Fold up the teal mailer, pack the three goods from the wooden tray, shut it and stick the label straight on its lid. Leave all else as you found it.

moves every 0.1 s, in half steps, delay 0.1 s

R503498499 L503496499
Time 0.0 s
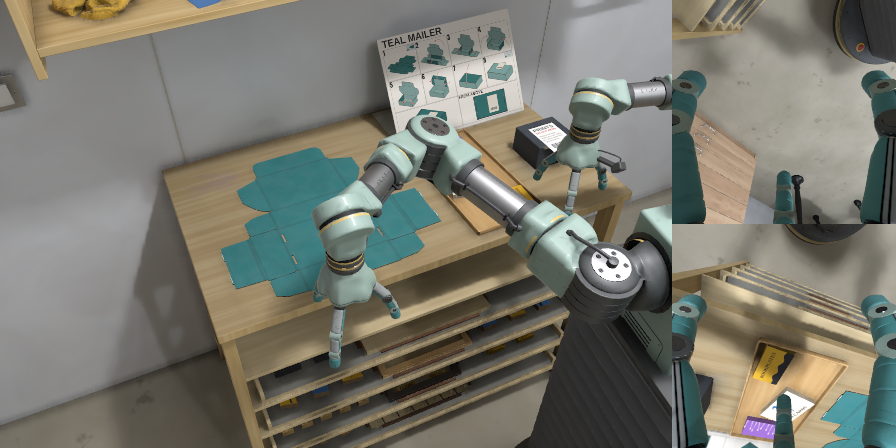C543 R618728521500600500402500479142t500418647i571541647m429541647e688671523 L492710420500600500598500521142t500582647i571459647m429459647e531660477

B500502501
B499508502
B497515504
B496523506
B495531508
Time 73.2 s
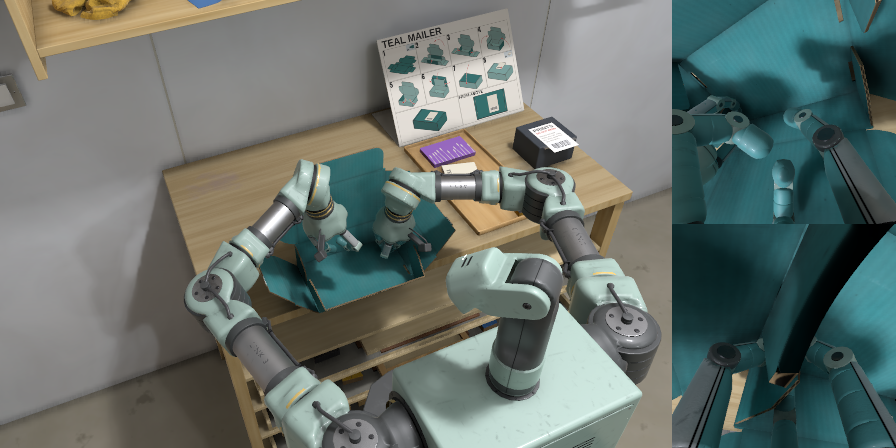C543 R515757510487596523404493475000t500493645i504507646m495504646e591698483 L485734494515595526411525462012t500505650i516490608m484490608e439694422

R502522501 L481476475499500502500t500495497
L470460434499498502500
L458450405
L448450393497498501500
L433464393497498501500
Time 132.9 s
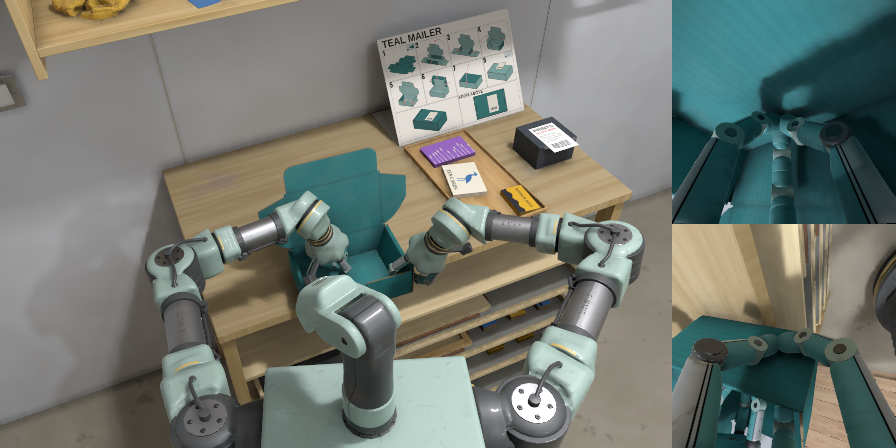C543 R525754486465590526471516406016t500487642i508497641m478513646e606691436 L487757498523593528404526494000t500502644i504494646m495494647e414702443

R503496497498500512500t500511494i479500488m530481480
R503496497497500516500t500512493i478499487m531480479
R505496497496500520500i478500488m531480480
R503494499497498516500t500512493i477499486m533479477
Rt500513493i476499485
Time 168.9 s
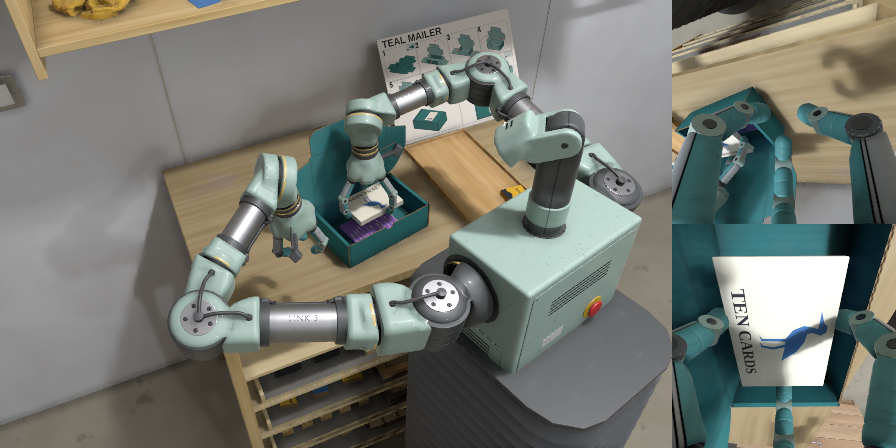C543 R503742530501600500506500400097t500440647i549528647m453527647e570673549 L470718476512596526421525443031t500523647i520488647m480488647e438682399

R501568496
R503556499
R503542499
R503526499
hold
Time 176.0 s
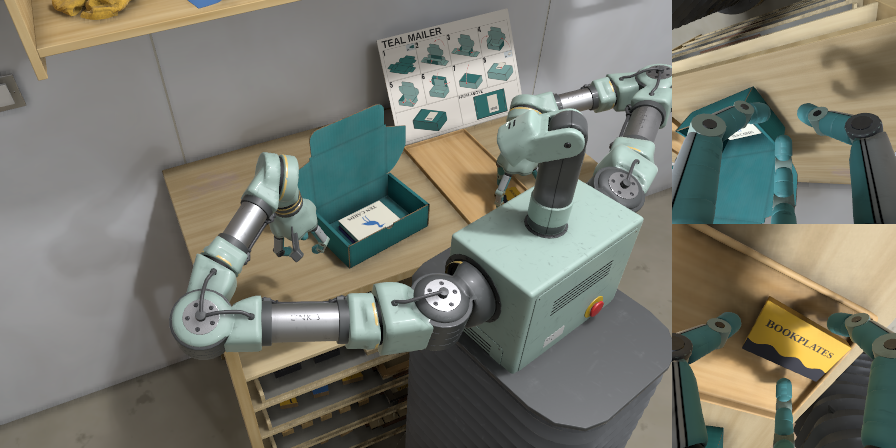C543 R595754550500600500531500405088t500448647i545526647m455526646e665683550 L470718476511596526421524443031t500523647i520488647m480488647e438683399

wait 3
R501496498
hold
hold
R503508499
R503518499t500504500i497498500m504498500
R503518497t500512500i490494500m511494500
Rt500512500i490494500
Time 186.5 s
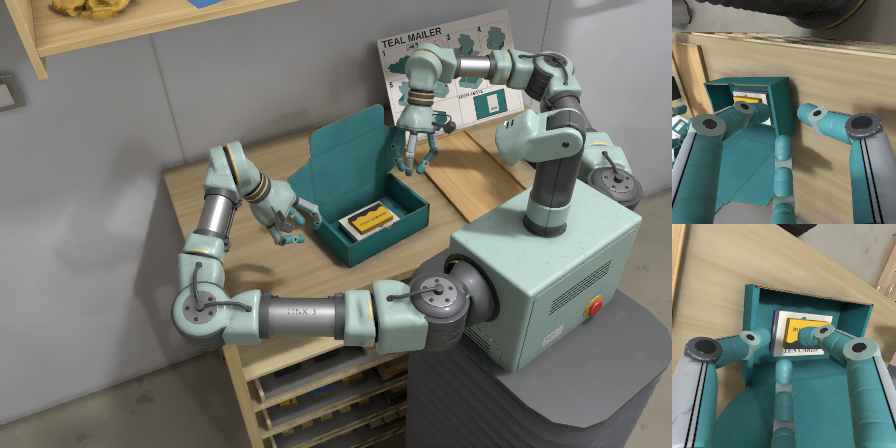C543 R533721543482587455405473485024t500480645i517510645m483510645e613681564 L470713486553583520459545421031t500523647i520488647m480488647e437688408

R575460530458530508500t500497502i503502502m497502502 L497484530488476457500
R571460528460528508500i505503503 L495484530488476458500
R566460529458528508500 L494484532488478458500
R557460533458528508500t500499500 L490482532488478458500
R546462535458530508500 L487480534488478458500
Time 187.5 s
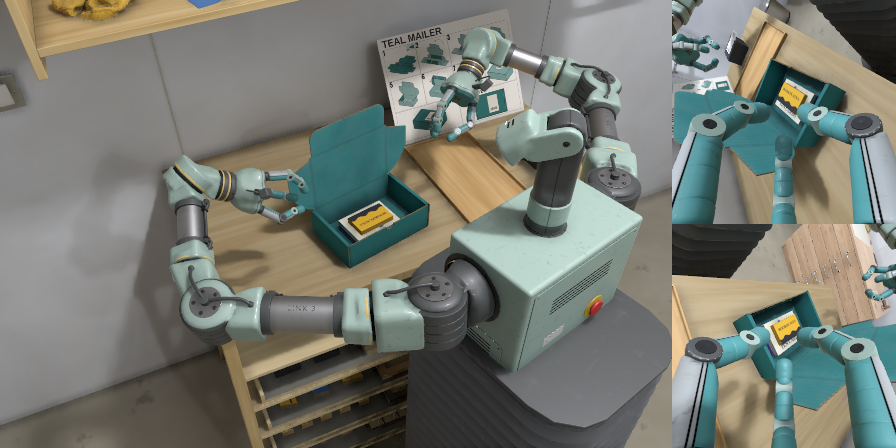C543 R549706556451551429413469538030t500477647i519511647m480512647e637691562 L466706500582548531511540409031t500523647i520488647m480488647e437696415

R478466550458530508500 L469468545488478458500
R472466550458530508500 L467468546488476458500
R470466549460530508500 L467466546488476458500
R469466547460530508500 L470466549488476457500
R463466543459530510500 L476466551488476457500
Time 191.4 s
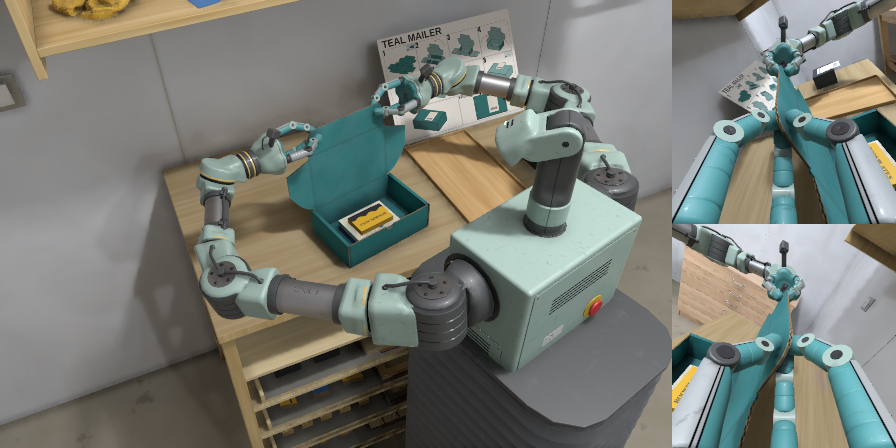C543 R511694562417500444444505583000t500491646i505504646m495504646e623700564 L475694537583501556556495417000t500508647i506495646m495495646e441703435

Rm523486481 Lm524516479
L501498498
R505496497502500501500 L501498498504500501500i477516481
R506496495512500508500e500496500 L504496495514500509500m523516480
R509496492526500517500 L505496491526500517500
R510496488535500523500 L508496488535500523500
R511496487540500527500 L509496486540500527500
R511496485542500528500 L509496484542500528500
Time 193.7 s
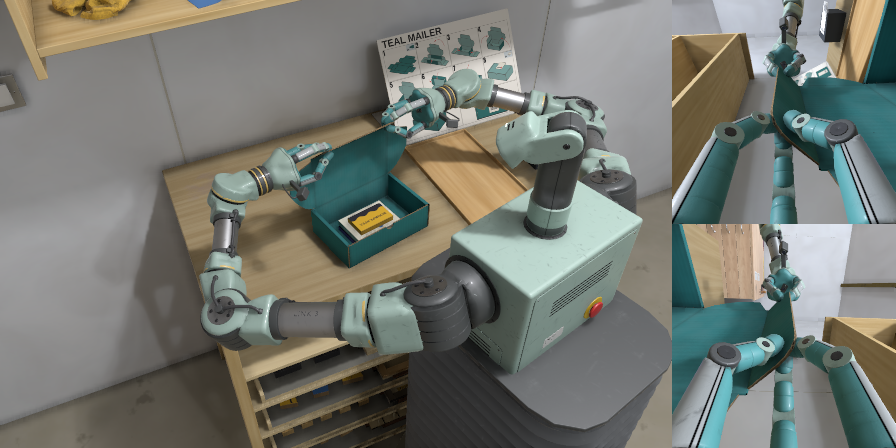C543 R518698551417500444477409534000t500491646i504505646m494503645e633712561 L482698527583500556523591466000t500508647i505494646m494496646e441716426

R509520490542500528500 L508520488541500530500
R509522490542500528500 L508520488543500530500
R509522492544500528500 L506522489543500530500
R508524494544500528500 L505522491542500528500t499478486i482522481m526512478
R506522495544500528500 L504522493542500528500
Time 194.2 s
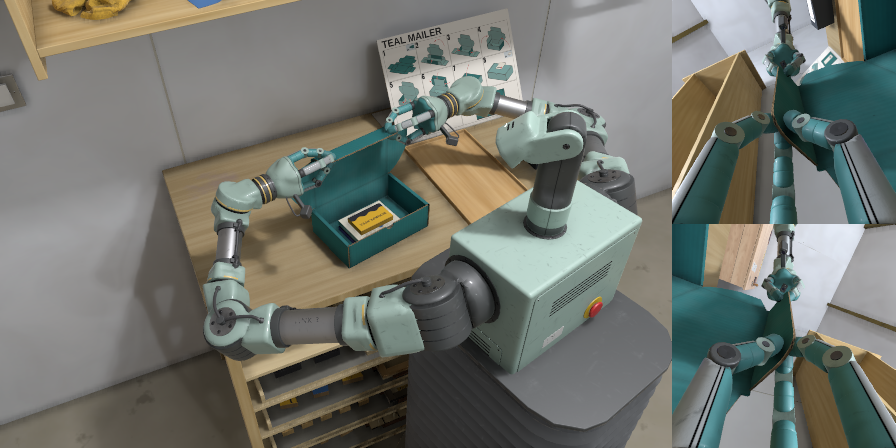C543 R520703549417500444496400506000t500491646i505505646m494503645e634716560 L484703525583500556504600495000t500508647i505494646m494496646e442721424

R506522495542500528500 L504522493542500528500
R505522497542500528500t499520487i483479482m523486480 L504522495542500528500
R503522499542500528500 L501522496542500528500i483522482
R502522501542500528500 L501522498542502528500
R501522503542500528500 L500520500542500528500
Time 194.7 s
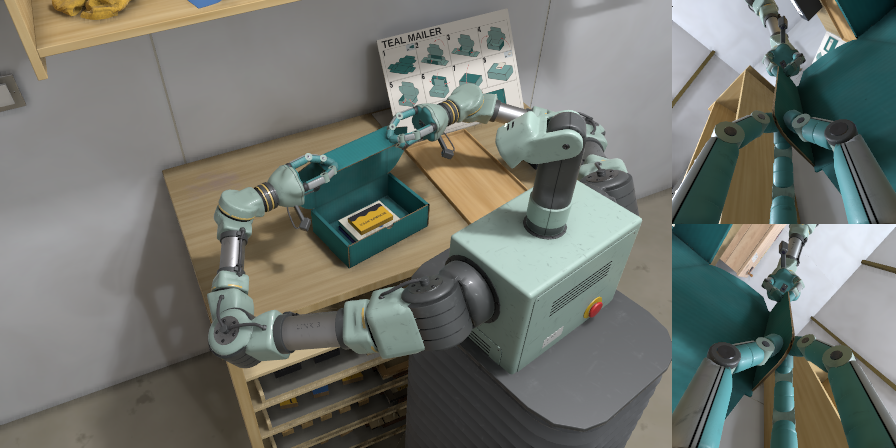C543 R520707549417500444515404477000t500491646i505504646m494503645e634721559 L484707525583500556485596523000t500508647i505495646m495496646e443725423

R501522504541500530500 L500520500541500530500
R501520504540502527500 L497520501540500527500
R501514504529502520500 L497514501529500520500
Rt499521488i483479483
L501502498
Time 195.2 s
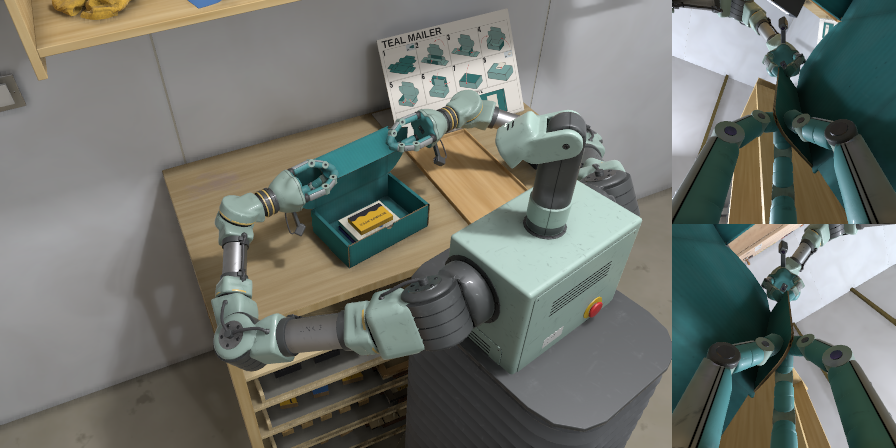C543 R520711549417500444531417454000t500491646i505504646m495503645e633725557 L484711525583500556469583546000t500508647i506495646m495496646e445729424

Lt499478486i483523482m526512478
hold
hold
Rt500511494i490491493m512492491 Lt500488494i489510493m514507491
Rt500500499i499500500m501500500 Lt500499500i499500500m500500501
Rt500498500i501501500m499501500 Lt500502500i501499500m499499500
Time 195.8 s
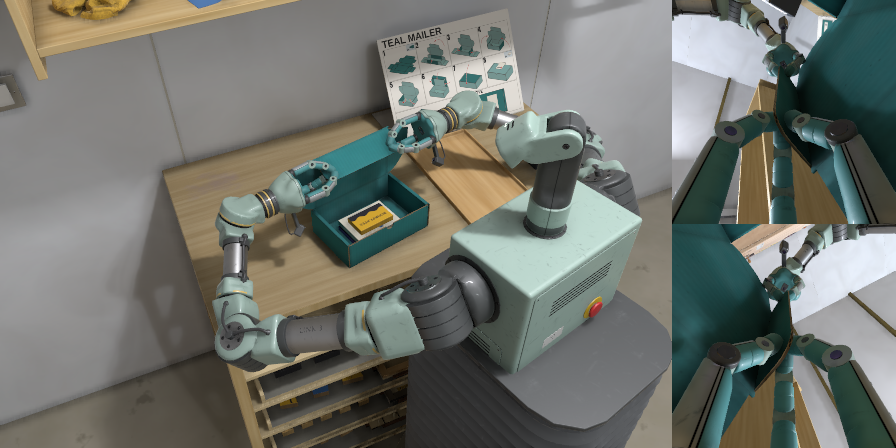C543 R520711549417500444532418452001t500490647i506505646m494504646e633725557 L484712525583500556468582547001t500509647i506494646m494495647e445729424

Rt500497500i503500500m498501500 Lt500503499i503500499m498499499
Rt500497500i503500499m497501499 Lt500503499i504500499m498499498
Rt500494500i508503500m493503500 Lt500507499i508498499m493497499
Ri509503500m492504500 Li510498500m491497500
Ri510503500m491504501 Lt500505500i510498501
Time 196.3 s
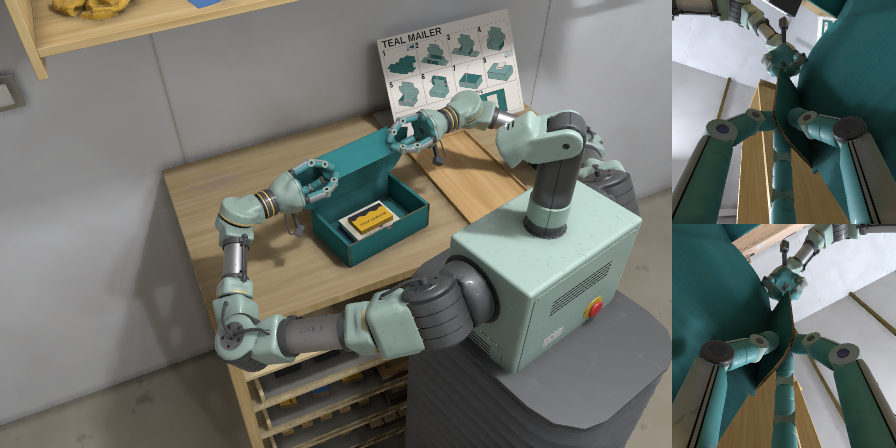C543 R520711550417500444531418453015t500483647i512509646m488508646e633725557 L484712525583500556468582547015t500516646i512490645m488492646e445729424

Ri508501500m495502501 Li508500501m496499501
Rm499500501 Li506501501m499500501
hold
Rt500503499i498498499m503498499 Lt500498499i500502499m502502499
R510498503i498498499 L492498493t500499499m501501499
R525498514t500499500i500499500m499500499 L478498483t500501500i500501500m499500500
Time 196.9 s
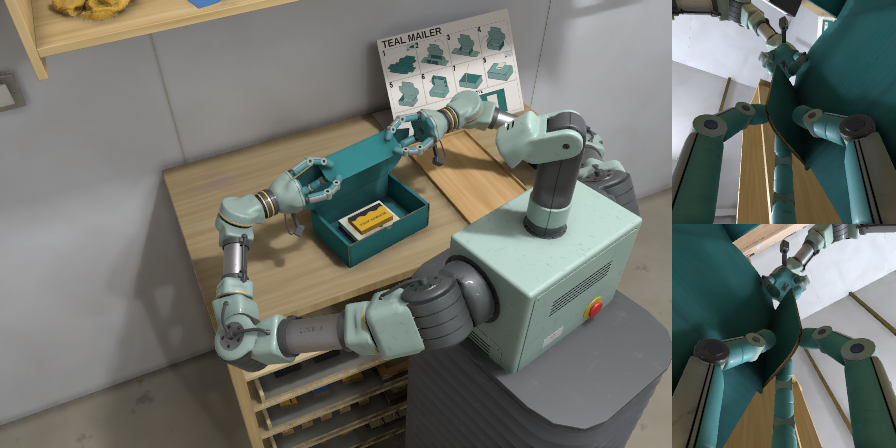C543 R520711550417500444531418453021t500483646i518511646m485509646e633725557 L484711525583500556468582547022t500517646i518489646m485491646e445729424

R549498532502498501500t500494500i502500500m496502500 L451498468501500503500t500505501i502500501m496498501
R572498552506498500500t500493501i503501501m495503501 L425496451502502507500t500506501m495498501
R577496562517494499500 L414494452505506516500m496498500
R564494562528490498500m498500500 L419494464508510528500
R543490556537486497500t500499500m499500500 L435492482510514535500
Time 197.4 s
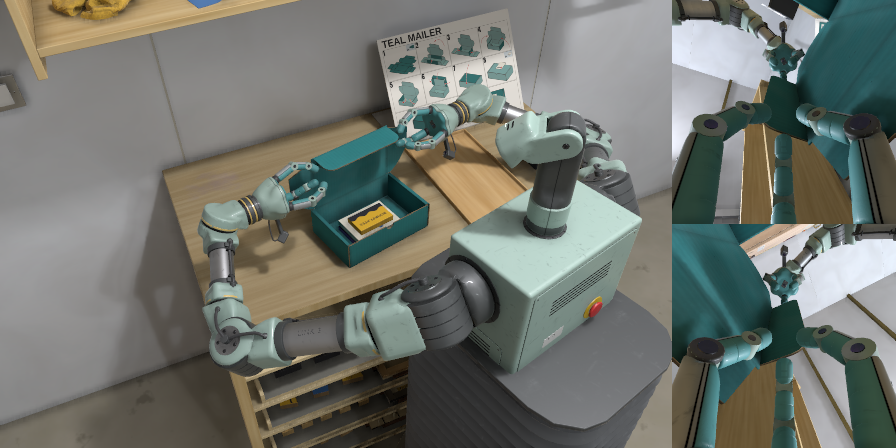C543 R531712558418503443532420449029t500478647i520511646m481511647e639722557 L472712518583503555465580549029t500523647i520489647m480488647e442724420

R527490548543484497500 L445490493513516540500
R516490543545484495500 L456490501514518542500
R510490537545482495500 L461490504513518544500
R508488536545482495500 L465490506513516544500
R506490535545482495500 L466490508513516544500
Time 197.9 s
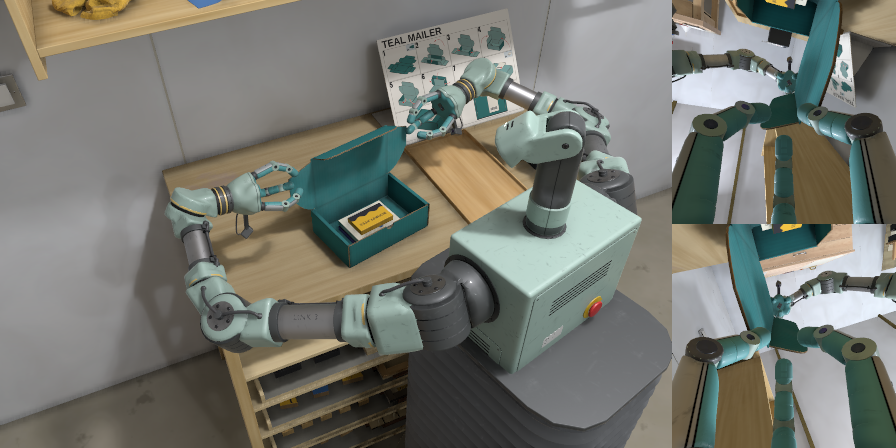C543 R535711568425523438537437432030t500477647i520511647m480511647e633711561 L461711518586522547451563560030t500523647i520489647m480488647e440712428

R504490535545484495500 L468490509513516544500
R502492532545484495500 L470490509513518544500
R503492530545482497500 L470492507513518544500
R502494526545482497500 L475492507512518543500
R500498521545480497500 L481496509512520543500
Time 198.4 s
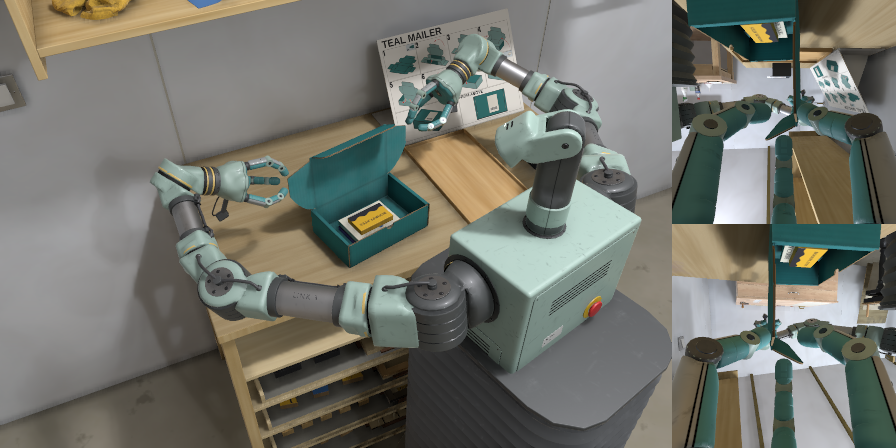C543 R536711575433544440545459421030t500477647i520511647m480511647e626700564 L454711519581543540443541571030t500523647i520489647m480488647e441700436

R498502514543478497500 L489500509512522542500
R491508503541474496500 L501508509513526540500
R485516489539470496500 L516516509511530537500
R483516482530474497500 L522518509508528528500
R488512484520482498500 L520512504505518518500
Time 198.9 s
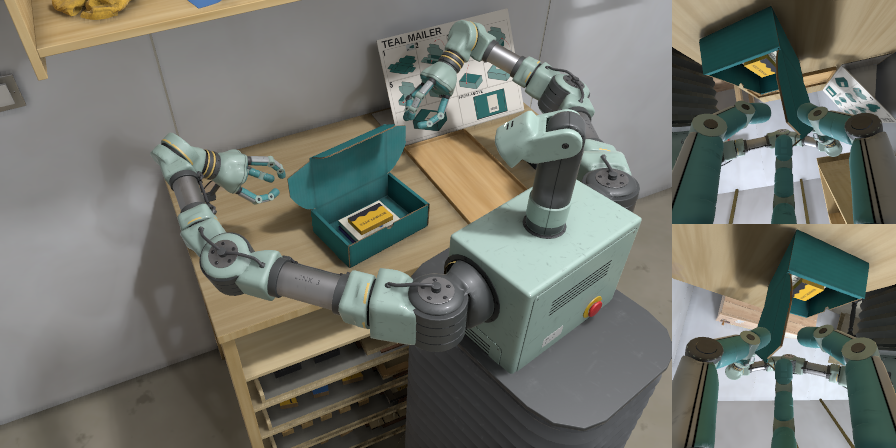C543 R535713577444561444558481421030t500477647i520511647m480511647e619693564 L453713521572562531448519583030t500523647i520489647m480488647e443692442

hold
hold
hold
hold
hold
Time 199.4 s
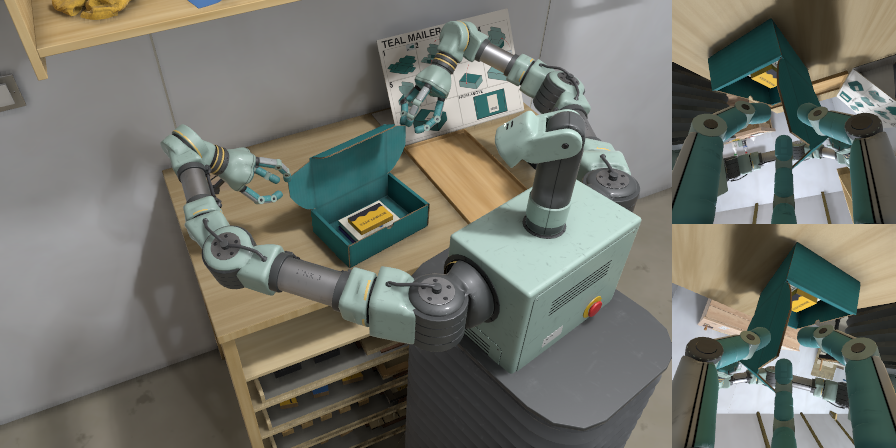C543 R533714575448565445562485423030t500477647i520511647m480511647e618693565 L455714522570565528452515586030t500523647i520489647m480488647e443692443

R486516483498492499500t500502499i498499499m503499499 L523518507500508500500t500499500i498501500m501501500
R472534470498486499500t500507497i491495496m509495496 L541534517499514497500t500494498i493504497m507504497
R466542462498486499500t500505500i496498500m504498500 L550542520499514497500t500497500i497502500m503502500
R471538466m502498501 L543538516t500496500i496502500m503502500
R482524476t500501502i499500502m501499502 L531524508500504500500t500497501i498501501m502501501
Rt500504501i497499501m503498501 Lt500496500i496502500
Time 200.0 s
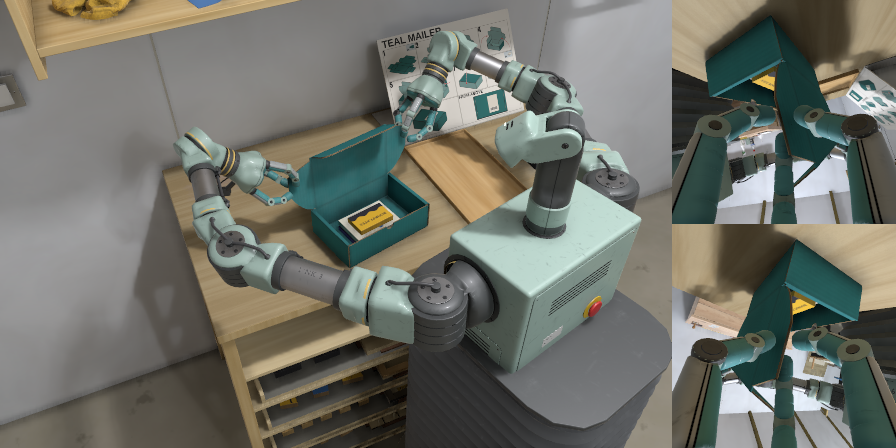C543 R528721571452565441567484428020t500482646i516509646m485509646e613696564 L461721525573565523458517589021t500519646i515491646m484490646e444696447

Rt500505500i496498500m504498500 Lt500495500i496502500m503502500
Rt500506500i496497500m505497500 Lt500495500i496502500m504502500
Rt500506500i496497500m505497500 Lt500496500i496502500
Rt500505500i496497500m505497500 Lt500495500i496502500m504502500
Rt500500499i495497500m505497500 Lt500495500i496503500m504502500
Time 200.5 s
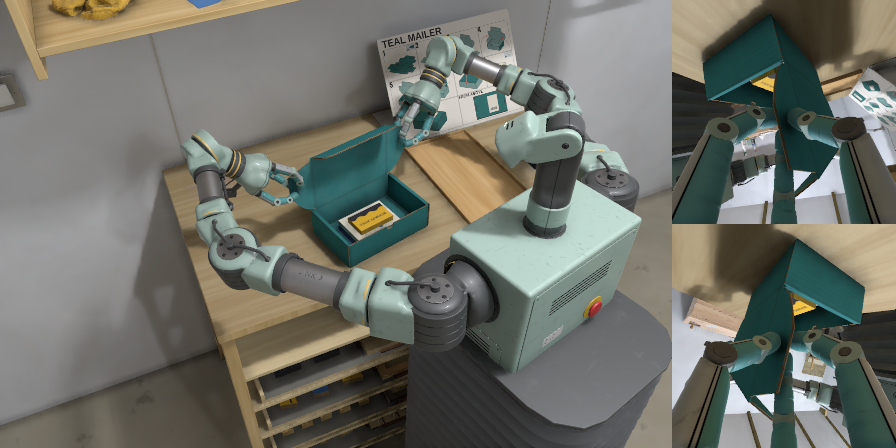C543 R528722570452565441567484428008t500489647i511506647m490506647e613697564 L462722525573565523458516589009t500512646i510494647m488493646e444696447

Ri499500499m506496499 Lt500501500i500501500m504503500
Rt500507497i494496496m507495496 Lt500501500m504503500
Rt500515493i486492490m515491489 Li501500499m505503499
Rt500521489i479488484m521487482 Lm505503499
Rt500520488i478486483m522486481 Lt500496498i495503497m504503497
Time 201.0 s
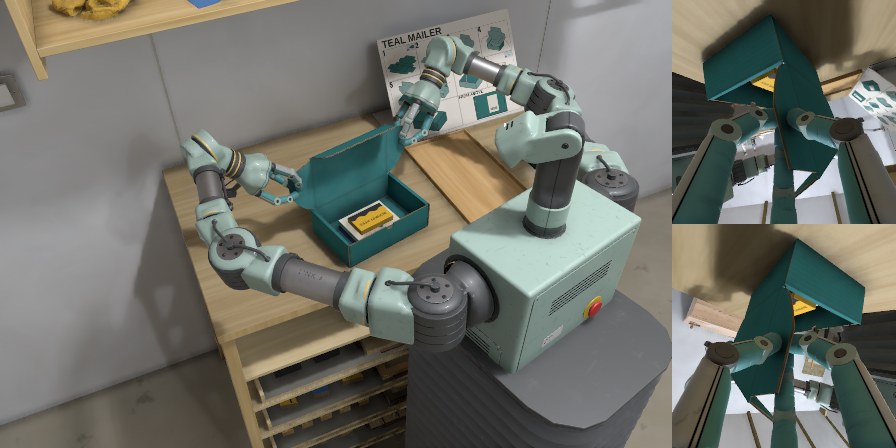C543 R528722569452565441567484428002t500490647i507505646m494505647e613697564 L462722525573565523458516589006t500512647i510494647m492495647e444696447

Ri479486484m521485482 Lt500488494i486508492m512508491
Rt500519489 Lt500482490i479512486m520513485
Lt500480488i478513484m522514482
Li480512485
R504496493501508498500 L504498493500492500500t500482489i479512484m521513483
R509496486501522498500 L509498486500478500500m521513484
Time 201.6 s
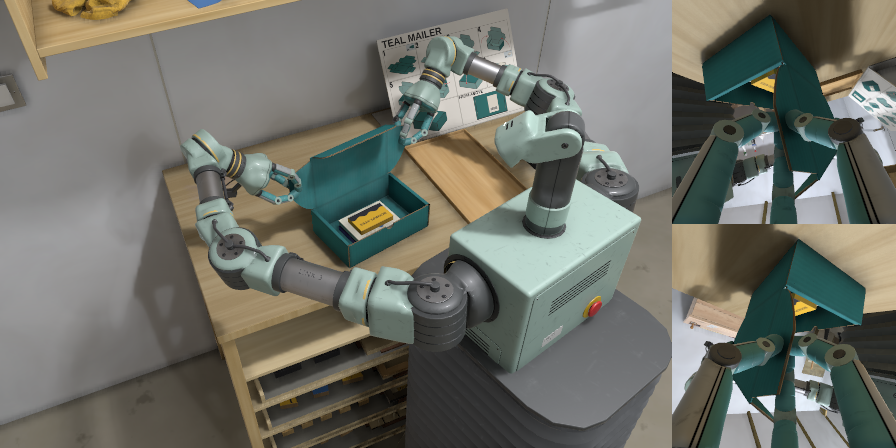C543 R528722570452565441567484428000t500491646i506505645m495505646e614697564 L463722525573565523458516589000t500510646i506496645m495496645e444697446

R512496481501536498500 L514498481499464502500
R514496475500546500500 L518496476499454502500
R513496473500550500500i480487485m520485484 L522496477499450502500
R509496471500552500500 L523496480500448500500
R507494471500550500500 L524496482498448499500
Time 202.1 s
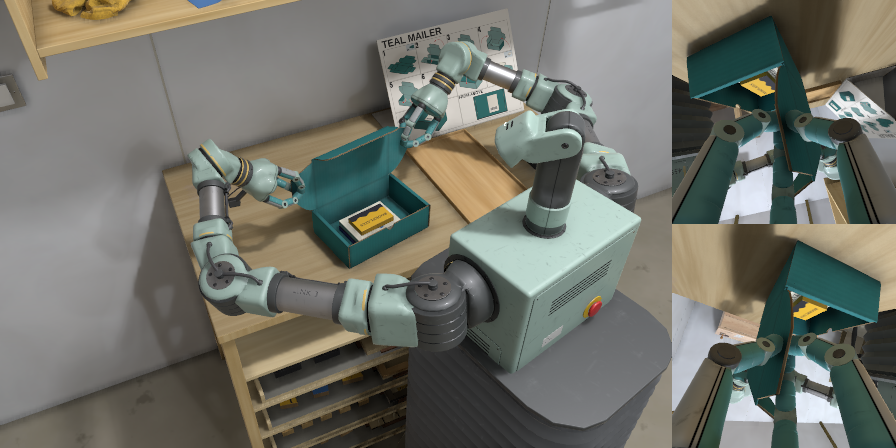C543 R529722567439566456546484413000t500491646i507504645m496505646e629703563 L465722523563566540436516575000t500510646i506497645m496496645e440704431

R503494470500550500500 L526494485498448499500
R501496469499550497500 L528494486498450499500
R498496468499550496500t500520488m517485485 L531496489497450501500
R496496467499550496500 L534496492496450501500e500514475
R492496466500550494500 L535496494494450500500m519513484
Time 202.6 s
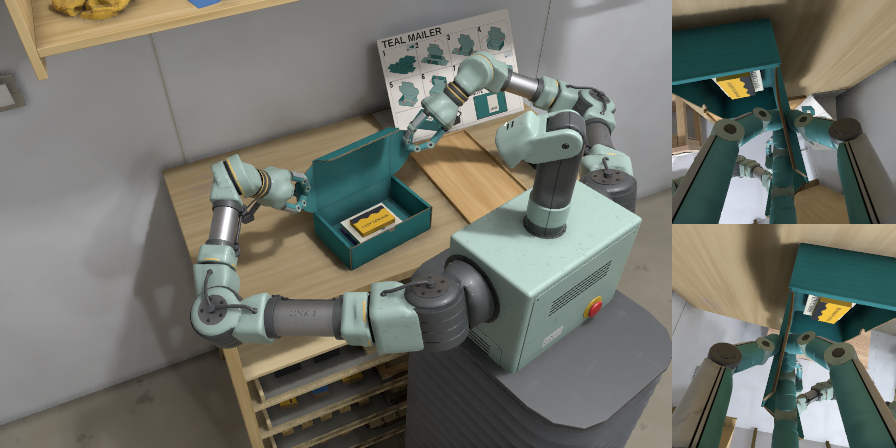C543 R530722563429567478516484403000t500491647i507502645m497505645e637704562 L467722520547567557415516551000t500510646i507498645m497496645e438707421

R490496465498550493500 L536496499494450500500
R487496469498550493500t500521487m519486483 L534496500493450502500
R484498470498550493500 L533498502493450502500
R484498472498550493500 L532498504494450500500
R484498472498550493500 L532498506492450500500
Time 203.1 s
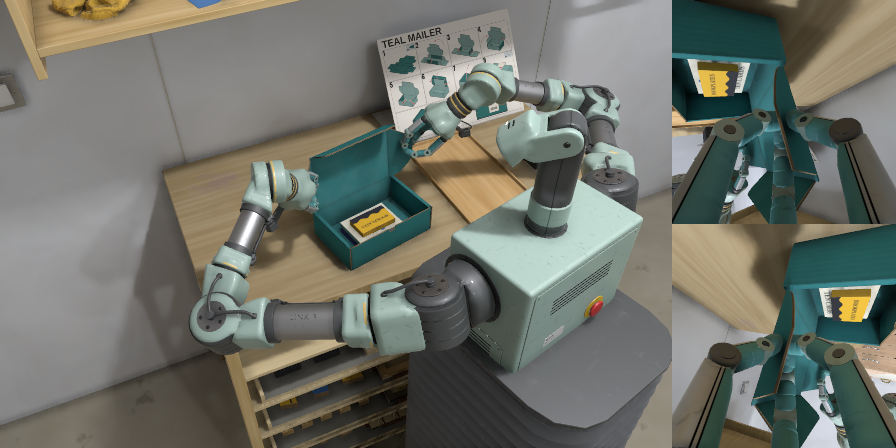C543 R529721558429571502481484403000t500491646i507504645m496504646e638701562 L472721520524571567403516518000t500510646i506497645m496497645e438707419

R481498473498550493500 L529498507492450500500
R480498477496552492500 L529498509492450500500
R479498479496552492500t500520488i480486484m520486483 L529500509492450500500
R479500479495552494500 L528500511492450498500
R477500480495550494500 L527500513492448498500
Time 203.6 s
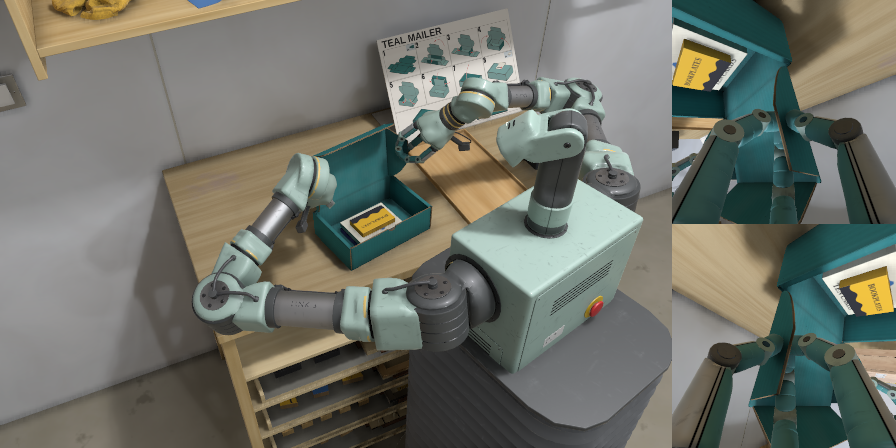C543 R526721554439574526445484418000t500491646i506504645m496505646e623695564 L477721521498574567404516479000t500510646i506496645m496496645e439702431

R476500482495550494500 L525500514492448498500
R476500484495552494500 L524500516492448498500
R479500487497544495500 L521500513494458498500
L514500509496472499500
R493500496499514497500
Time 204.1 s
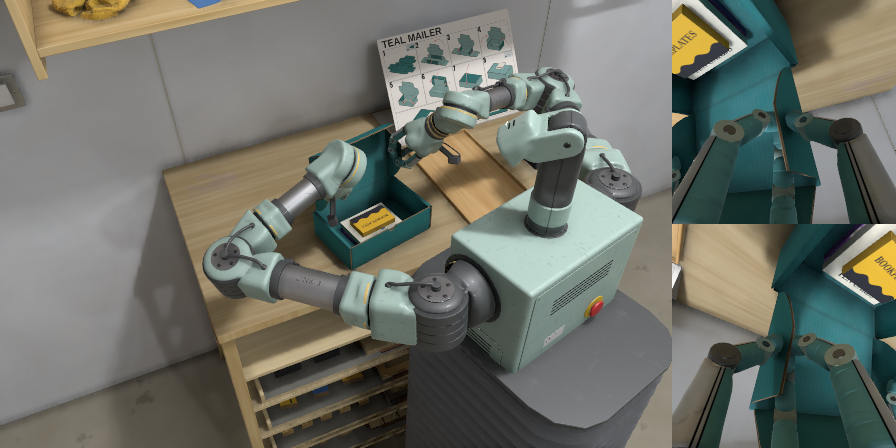C543 R523721552452577543421484441000t500491646i506504645m496505646e607688564 L481721523478577560416517449000t500510646i506496645m495496645e444695445

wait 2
Ri481485484
hold
Rt500510495i490492493m511493493 Lt500484491i482511487m518511486
Rt500501500i499500500m501500500 Lt500493496i492505494m507505494
Rt500499500i501501500m499501500 Lt500504500i505498500m494498500
Rt500498500i502501500m498501500 Lt500508501i509495502m489495502
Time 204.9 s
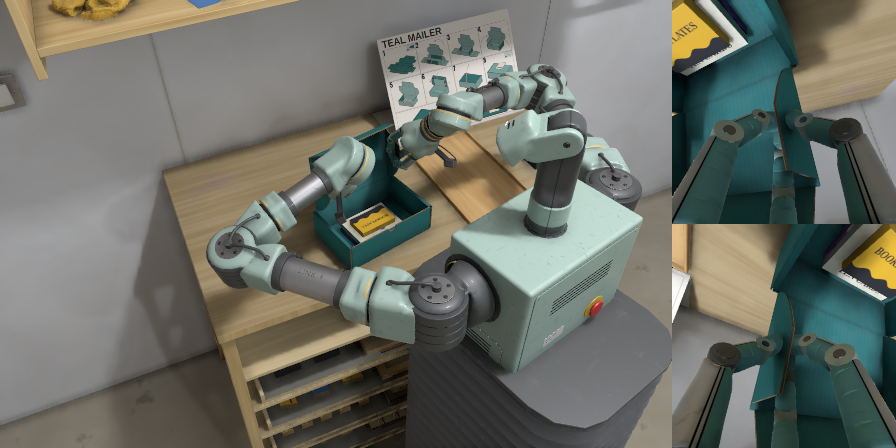C543 R522721551454577544419484444002t500490647i507505646m495506647e606687564 L481721524476577559418516445001t500511646i506496645m495496645e444694446

Rt500497499i503501499m497501499 Lt500508501i509495502m490496502
Rt500493499i506503500m493503499 Lt500506501
Rt500493500m492503500 Lt500503500
Rt500494500i505502501m493502501
Rt500497500i503501501
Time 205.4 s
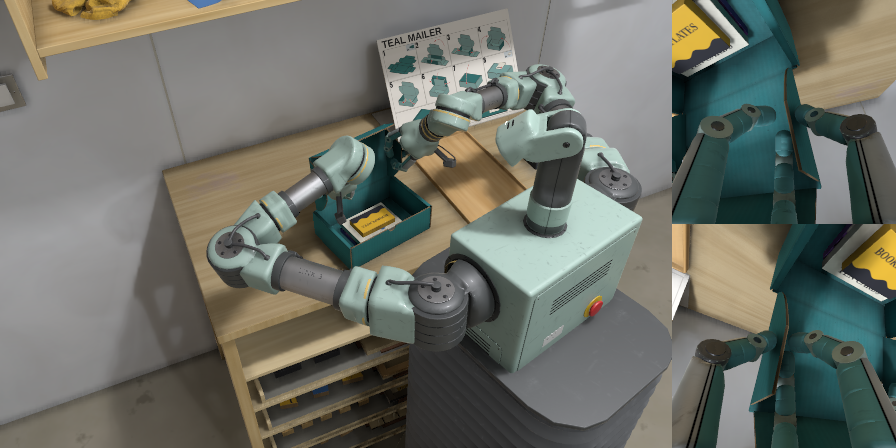C543 R522721551454577544419484444015t500482646i512508645m489508646e606687564 L481721524476578559418516445021t500521647i515491647m485491647e444694446

R501498498 Lt500498500
R509500492 L505500491t500497499
R522502482t500501500m499500500 L508502473
R545502478491498501500t500491499i509505500m491505500 L504502453499502491500t500506499i508496500m492495500
R566498485477496505500t500480499i517510500m484509500 L489498434496504478500t500517499i515491500m485491500
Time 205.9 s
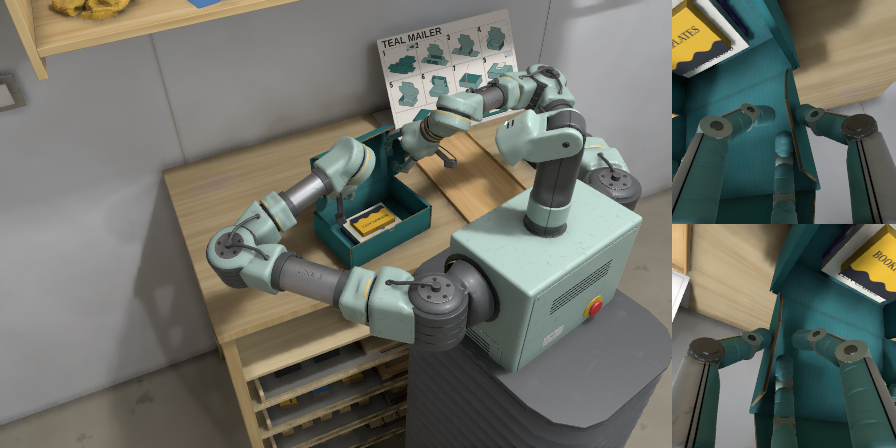C543 R524722550455578544419484444022t500478647i515509646m485509647e608688564 L482722522476578558418516445022t500521647i516491647m484491647e443695444

R571490501463492510500t500470497i523513500m478513500 L474490435495508463500t500528498i521488500m479487500
R559480519455492511500t500475498i519511500m481511500 L463480451493508454500t500530497i519489500m481489500
R540472533452490512500t500491500i512507500 L457472476492510451500t500513500
R523466541450490512500t500502502 L453466496493510450500t500501501
R513462546450490512500m497501500 L452462506493510450500t500495502
